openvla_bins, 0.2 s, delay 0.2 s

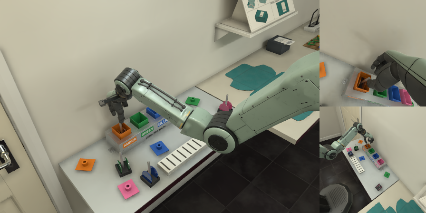R -166 43 1076, 6 79 61, -49 -51 71, 37, tips 19 38 149, 28 99 150, 5 88 150, -14 52 67. Base. Camera 843, -4 -79 -62

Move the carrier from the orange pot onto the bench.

128 117 119 129 126 128 70 128 128 128 131 124 128 130 122 128 128 126 137 128 128 128
